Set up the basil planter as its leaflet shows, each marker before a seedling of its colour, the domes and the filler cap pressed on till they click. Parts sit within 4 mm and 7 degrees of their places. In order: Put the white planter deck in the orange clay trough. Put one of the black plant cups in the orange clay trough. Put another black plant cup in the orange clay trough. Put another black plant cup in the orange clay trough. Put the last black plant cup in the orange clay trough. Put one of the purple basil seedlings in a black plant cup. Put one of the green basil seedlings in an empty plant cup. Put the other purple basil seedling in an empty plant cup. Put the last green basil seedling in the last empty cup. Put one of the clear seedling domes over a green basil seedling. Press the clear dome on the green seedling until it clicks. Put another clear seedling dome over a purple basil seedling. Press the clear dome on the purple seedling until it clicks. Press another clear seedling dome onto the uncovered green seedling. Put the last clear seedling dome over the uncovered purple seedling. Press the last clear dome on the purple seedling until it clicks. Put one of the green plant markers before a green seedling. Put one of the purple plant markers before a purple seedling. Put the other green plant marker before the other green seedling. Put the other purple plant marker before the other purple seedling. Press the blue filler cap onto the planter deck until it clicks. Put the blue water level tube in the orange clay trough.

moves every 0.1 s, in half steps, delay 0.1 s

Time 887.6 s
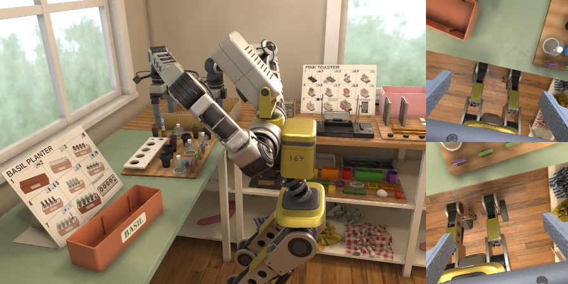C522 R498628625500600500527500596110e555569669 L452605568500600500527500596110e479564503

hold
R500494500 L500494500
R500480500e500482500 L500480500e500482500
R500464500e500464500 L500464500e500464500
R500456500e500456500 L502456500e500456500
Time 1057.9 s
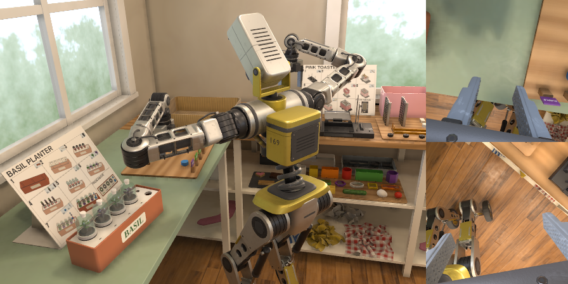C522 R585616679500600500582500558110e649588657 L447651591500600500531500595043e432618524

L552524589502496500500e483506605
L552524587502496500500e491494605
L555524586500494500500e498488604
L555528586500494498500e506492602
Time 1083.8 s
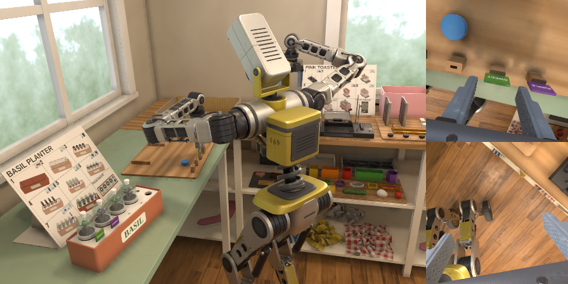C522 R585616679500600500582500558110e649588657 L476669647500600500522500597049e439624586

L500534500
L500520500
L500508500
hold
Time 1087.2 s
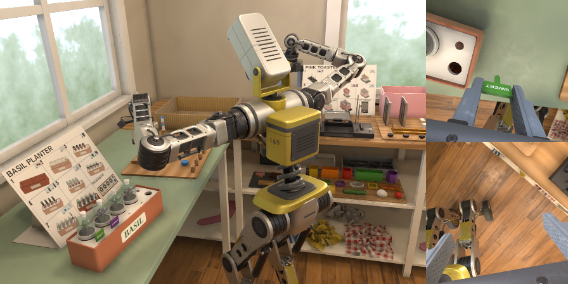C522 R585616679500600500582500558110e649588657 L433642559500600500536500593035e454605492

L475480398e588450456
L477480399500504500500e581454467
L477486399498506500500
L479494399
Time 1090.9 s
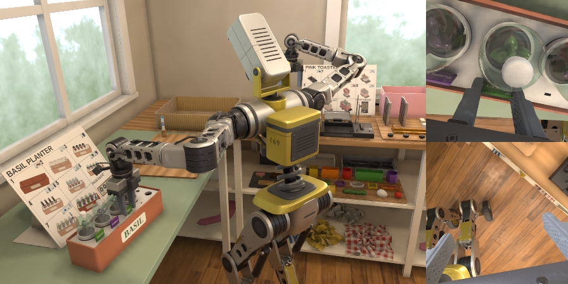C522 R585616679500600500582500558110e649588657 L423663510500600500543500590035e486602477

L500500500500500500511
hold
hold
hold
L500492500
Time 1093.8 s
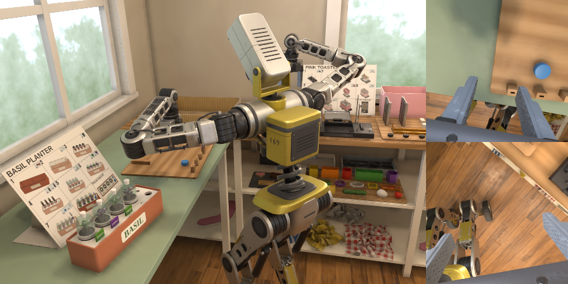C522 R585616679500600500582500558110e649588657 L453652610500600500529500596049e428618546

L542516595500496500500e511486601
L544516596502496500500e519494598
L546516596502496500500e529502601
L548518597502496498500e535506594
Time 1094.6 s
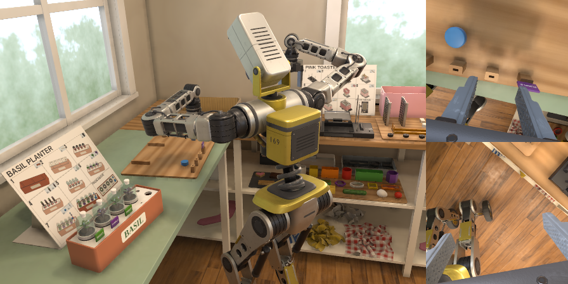C522 R585616679500600500582500558110e649587657 L473660652500600499523501597049e440617589

L525530544e529510535
L512524521
hold
hold
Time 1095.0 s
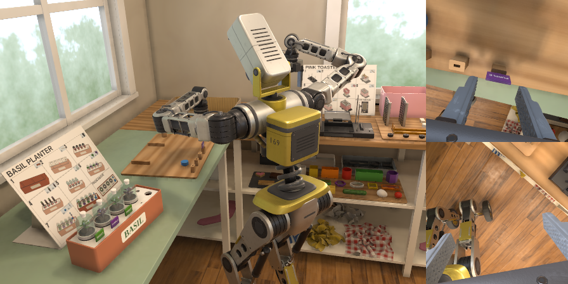C522 R585616679500600500582500558110e649588657 L479666663499600500522500598049e447619599

hold
L498516500500498498500
L500532500
L500540500
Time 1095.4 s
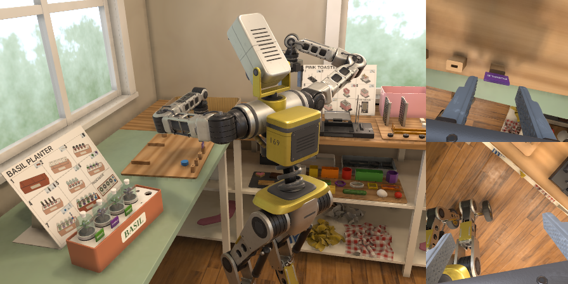C522 R585616679500600500582500558110e649588657 L479667663500600500522500598049e447620599

L500536500
L500522498
hold
L500500500
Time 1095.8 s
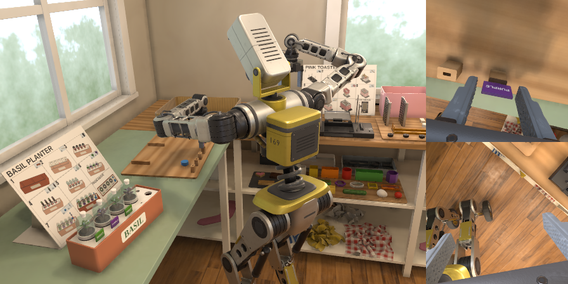C522 R585616679500600500582500558110e649588657 L479675663500600500521500598049e447623598

hold
L500500500500500500475
hold
hold
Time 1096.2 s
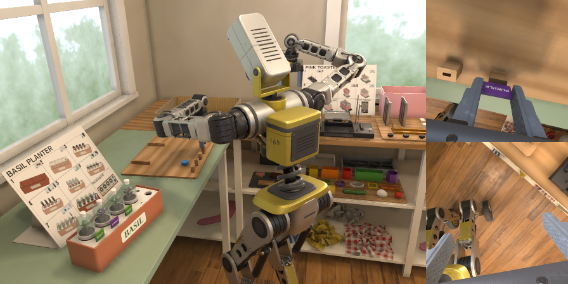C522 R585616679500600500582500558110e649588657 L479675663500600500521500598035e447623598

hold
L500498500
L500486500
L500472500
L498460500
L493452492
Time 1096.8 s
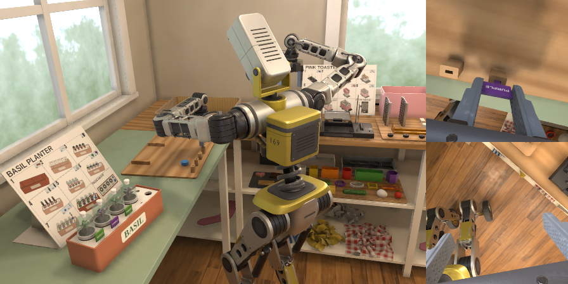C522 R585616679500600500582500558110e649588657 L479672663500600500521500598035e447622598

L478454469498502500500
L462462440498504500500
L450474421500504500500e448486427
L447482415500504500500
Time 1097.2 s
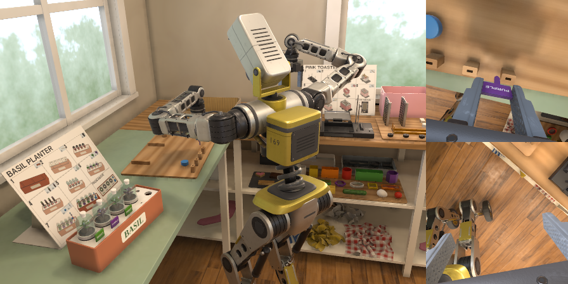C522 R585616679500600500582500558110e649588657 L475662656500600500523500597035e442618593

L446488410498504500500
L448490409498504500500
L451490407498506500500
L453488406498506500500
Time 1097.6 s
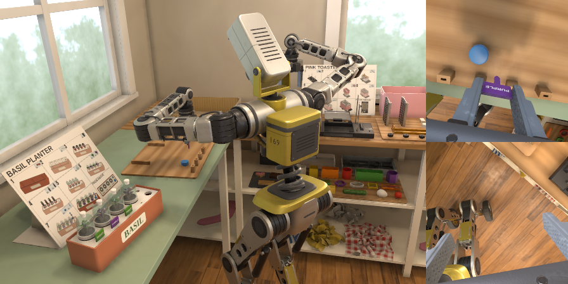C522 R585616679500600500582500558110e649588657 L463659637500600500526499597035e432617573

L453488406498504500500
L456488404498504500500
L458488403500504500500
L460488403500504500500
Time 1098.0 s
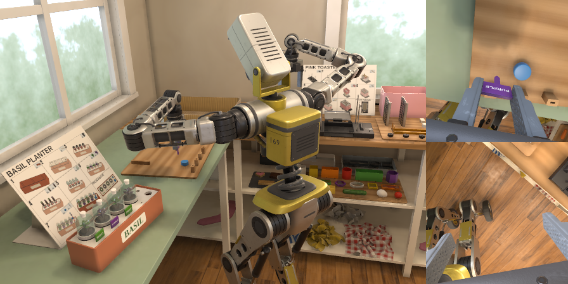C522 R585616679500600500582500558110e649588657 L453656617500600500529500596035e428616550

L462488402498504500500
L464488402498506500500
L468488403
L471486401498504500500
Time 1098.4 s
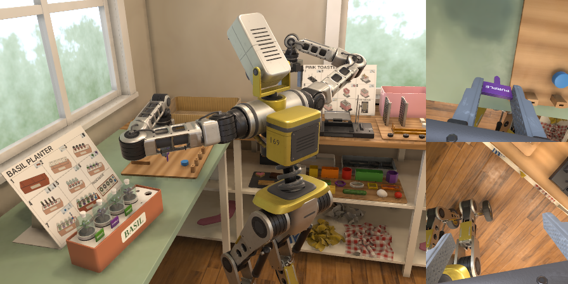C522 R585616679500600500582500558110e649588657 L444653595500600500533500594035e431613525

L471486399498504500500
L473488400500506500500
L475488398e575486410
L477488399498504502500e577496421
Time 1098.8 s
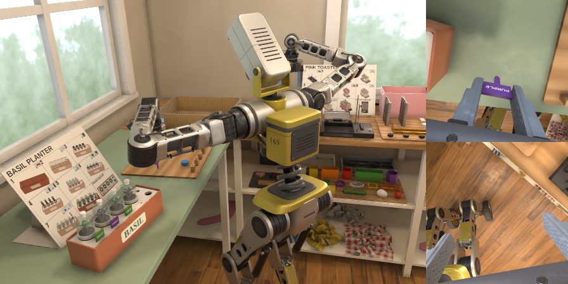C522 R585616679500600500582500558110e649588657 L438651573501600500536500593035e444608502

L480488397498504500500
L482490398498506500500
L484494396
L486500397500504500500
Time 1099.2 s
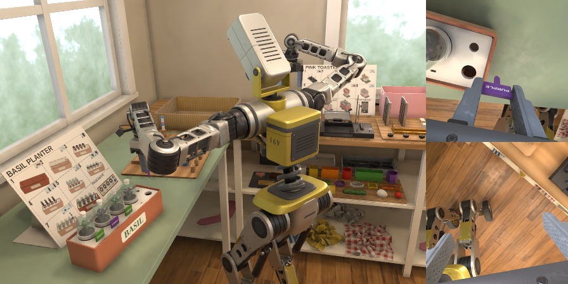C522 R585616679500600500582500558110e649588657 L433648551501600500540500592035e462606486

L489510401500504500500e580508464
L491522412498504502500
L494530441498504502500
L496530471
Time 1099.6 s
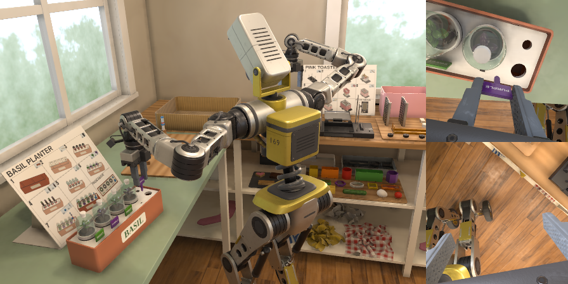C522 R585616679500600500582500558110e649588657 L431649532500600501542499591035e479607478

L498518489
hold
hold
hold
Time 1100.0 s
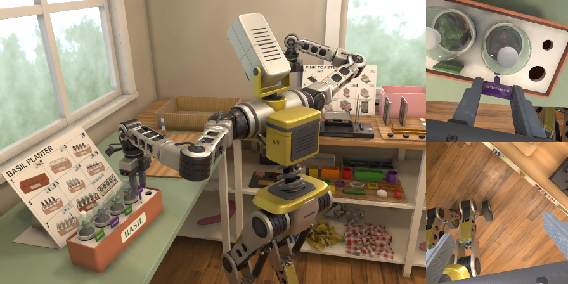C522 R585616679500600500582500558110e649588657 L430654526500600500543500590035e483607477

L500502502
L502508500
L502512500502500498500
L502510500
L500508500
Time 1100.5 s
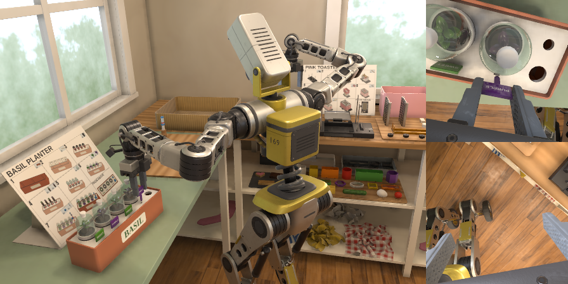C522 R585616679500600500582500558110e649588657 L431655526500600500543500590035e483607477

L500508500
L498506500
L496502501
L495502503
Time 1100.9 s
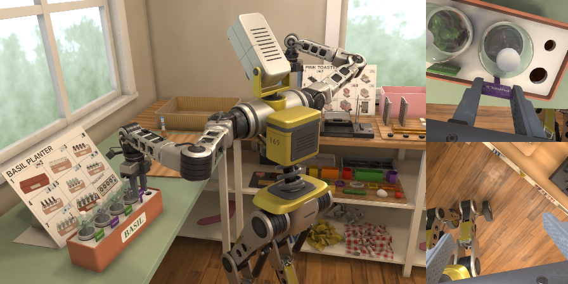C522 R585616679500600500582500558110e649588657 L431657526501600501543499590035e483607477

L498502502
L500504500
L500506500
L502510500
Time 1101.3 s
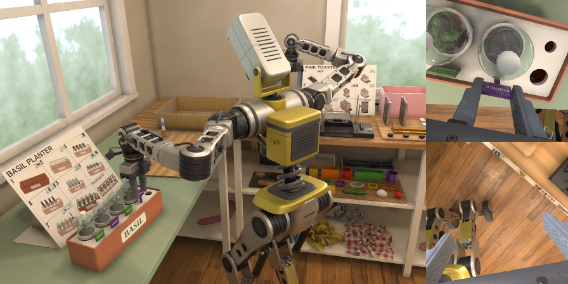C522 R585616679500600500582500558110e649588657 L430658526501600500543499590035e483607477

L502512500
L502512500
L500510500
L500510500
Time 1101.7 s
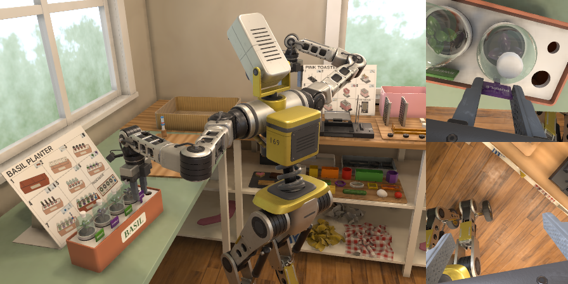C522 R585616679500600500582500558110e649588657 L430660526500600500543500590035e483607477

L500512500
L500512500e500506500
L500510500e498508502
L500506500
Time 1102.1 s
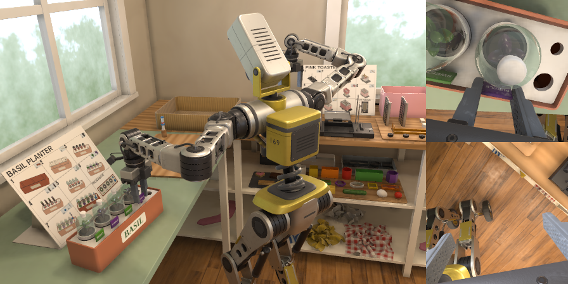C522 R585616679500600500582500558110e649588657 L430663526501600500543499590035e483608477

hold
hold
hold
L500500500500500500511
hold
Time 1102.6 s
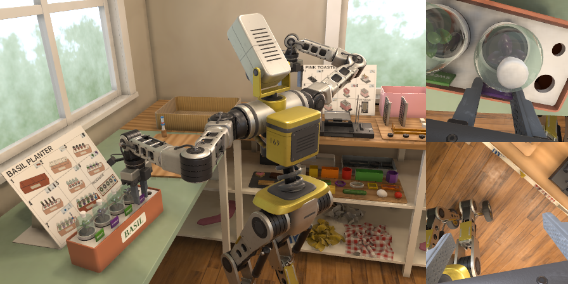C522 R585616679500600500582500558110e649588657 L430663526501600501543499590035e483609477

hold
hold
L500492500
L500476500
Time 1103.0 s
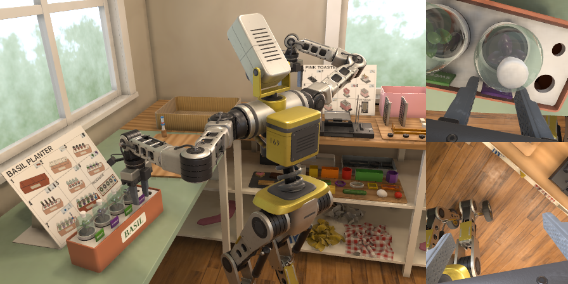C522 R585616679500600500582500558110e649588657 L430663526501600501543499590046e483609477

L500452508
L502426521500498500500
L504428546498496500500
L507452577500494500500e440472524
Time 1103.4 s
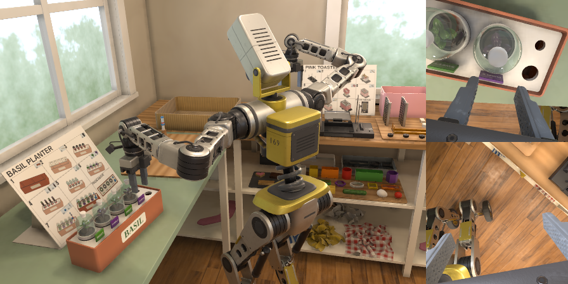C522 R585616679500600500582500558110e649588657 L431651529500600500542500591046e481607477

L513480601500494500500
L515498608500494500500
L517510608500494498500
L518516606500494498500
